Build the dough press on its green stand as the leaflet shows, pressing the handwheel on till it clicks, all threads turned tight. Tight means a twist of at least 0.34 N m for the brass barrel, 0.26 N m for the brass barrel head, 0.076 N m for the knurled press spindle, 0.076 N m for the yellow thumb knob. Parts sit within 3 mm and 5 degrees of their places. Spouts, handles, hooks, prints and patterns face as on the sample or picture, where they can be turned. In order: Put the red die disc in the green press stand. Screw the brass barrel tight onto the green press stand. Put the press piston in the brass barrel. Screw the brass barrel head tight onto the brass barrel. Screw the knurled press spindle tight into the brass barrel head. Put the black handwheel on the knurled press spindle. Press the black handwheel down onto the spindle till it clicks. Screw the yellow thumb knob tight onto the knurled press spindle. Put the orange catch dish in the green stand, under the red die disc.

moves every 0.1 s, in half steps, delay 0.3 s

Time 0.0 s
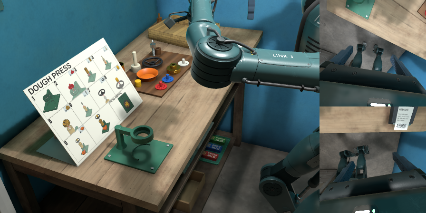C534 R571620567500600499523501597110e634584603 L519630487501600499523501597110e520586413

hold
B501498503
B503494511
B507488521
B510481532
B514476542
B516471550
B518468556
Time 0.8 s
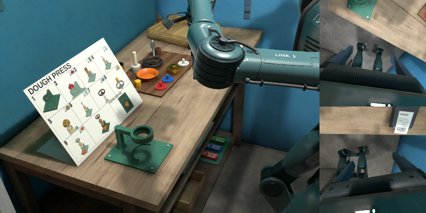C534 R566620568500600499519500598110e630584605 L518629487501600499519501598110e521586413

B520466560
B521465563
B521464563
B521465562
B520467559
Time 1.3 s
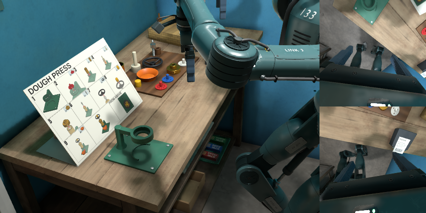C534 R542620573501600499500501600110e600584621 L510629484501600499500501600110e527586412

B517471553
B514474545
B511479536
B508485526
B505492516
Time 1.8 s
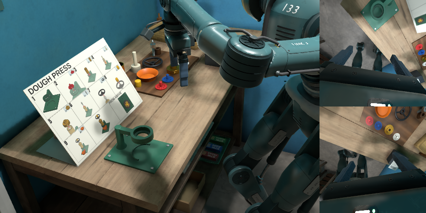C534 R515620573501600500479501598110e560583632 L503630479501600500479501598110e535586412

hold
hold
hold
hold
hold
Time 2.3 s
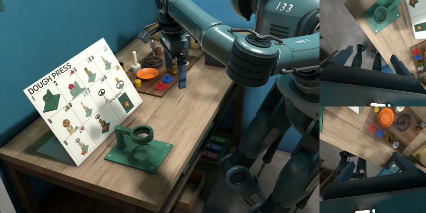C534 R506620571501600500472501596110e545584633 L501630477501600500472501596110e537586412

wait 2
R498502502
R496504504500502500500
R496508504498502500500e504504502
R494510506498502500500e506502502
R494510508498504500500e508506504
R492512508498504500500e506510504
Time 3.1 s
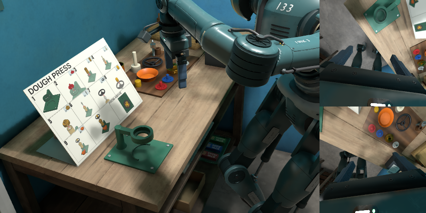C534 R506621572501600500473501596110e545584633 L501630477501600500472501596110e537586412

R490514508496504500500e508508504
R490518508496504500500e508508504
R490520510496504500500e508512504
R488522510498504500500e506516506
R488524508496504500500e506514504
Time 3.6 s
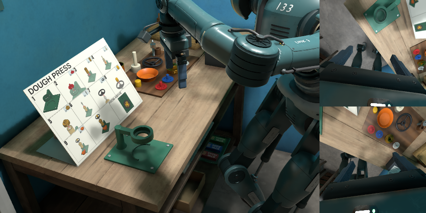C534 R504624573501600497476503597110e547586634 L501630477501600500472501596110e537586412

R488526508496504500500e506514504
R488528508496502500500e504520504
R486532506496502500500e500520502
R486534504e498520502
R486534504496500500500e498518502
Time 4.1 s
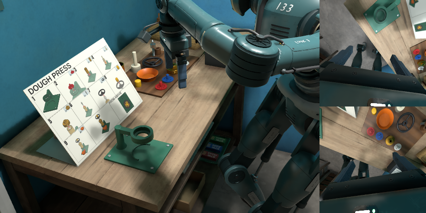C534 R502630576501600494479507598110e548589636 L501630477501600500472501596110e537586412

R486536502e498518502
R486536500496500500500e496516502
R488538500498498498500e490516498
R488536498e488516498
R488538496500496500500e488514498
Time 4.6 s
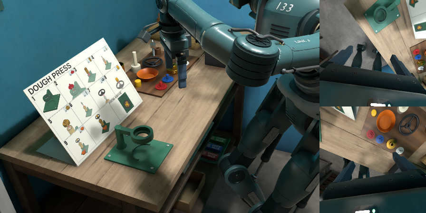C534 R498638577501599490480510597110e548594636 L501629477501600500472501596110e537585412

R488538496500494500500e490514498
R488536496500494500500
R488534496502494502500
R490534496502494502500e490512496
R490532496502494500500e486512496
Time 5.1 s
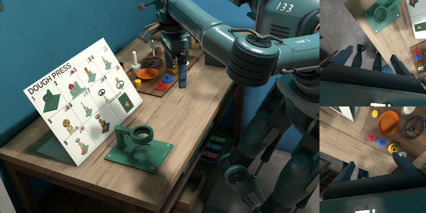C534 R495648576503599489477511597110e546599635 L501629477501600500472501596110e537586412

R490530498504492500500
R490528498504492502500e486512496
R492526502504494502500e490504498
R492522502504494502500e490500498
R492522502506494502500e488500498
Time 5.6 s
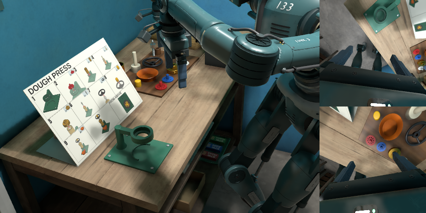C534 R492656575502600491471509595110e542602634 L501629477501600500472501596110e537585412

R494520504506494502500e490498498
R494516504504494502500
R494514506504496502500
R496514506504496500500
R496512504504496500500
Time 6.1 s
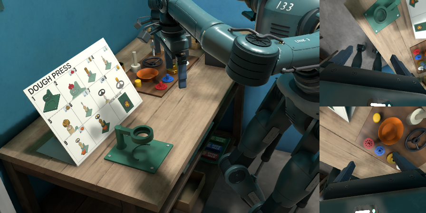C534 R490663575501600496466504594110e540603633 L501630477501600500472501596110e537585412

R498508504504496500500
R498506504
R498504504
Re498494502
hold
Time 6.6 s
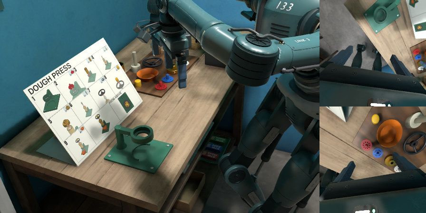C534 R488666576501600499462501592110e539604632 L501630477501600500472501596110e537585412

R500498500500500502500e498490502
Re498486498
Re496484498
hold
R500502500
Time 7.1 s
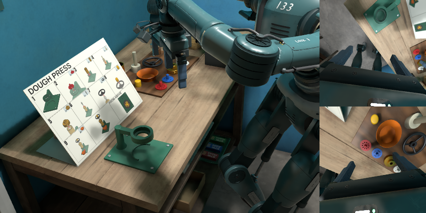C534 R488666577500600500462501592110e538603632 L501630477501600500472501596110e537585412

R498504498500500500460
R496514486500496500460
R494528474502494500460
R490548464502490500460
R491560462500490500460
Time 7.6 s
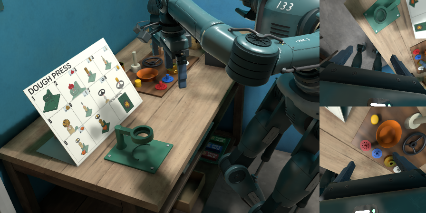C534 R488667577500600499462500592107e538601632 L501630477501600500472501596110e537585412

R494556474500492500460
R498542488500496500460
R498522498
R500508500
hold
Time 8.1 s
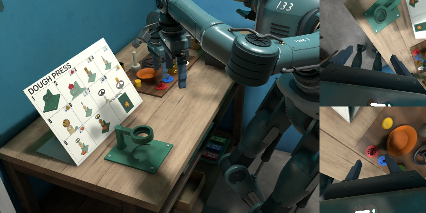C534 R486678569500600500455500589062e530606628 L501630477501600500472501596110e537585412

hold
hold
R500510500
R500522500
R502528500
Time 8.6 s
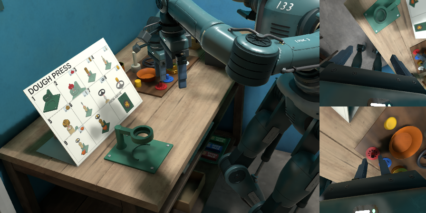C534 R486681569500600500455500589031e529606627 L501630477501600500472501596110e537585412

R500528500
R500526500
R500520500
R500512500
hold
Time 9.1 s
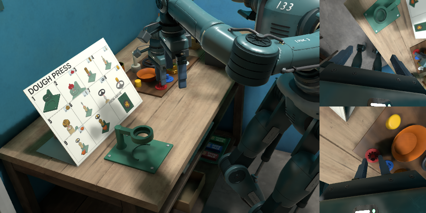C534 R486687569500600500455500589031e528608626 L501630477501600500472501596110e537585412

hold
R500500500500500500476
hold
hold
hold
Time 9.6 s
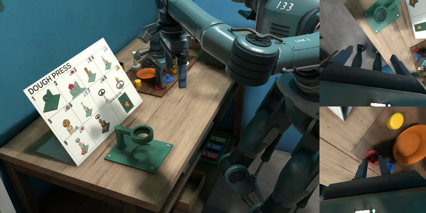C534 R486689569500600500455500589031e528609626 L501630477501600500472501596110e537585412

hold
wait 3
R500482500 L508500486
R500464494 L516500468
R496448468 L529500442
R491442436 L537500424
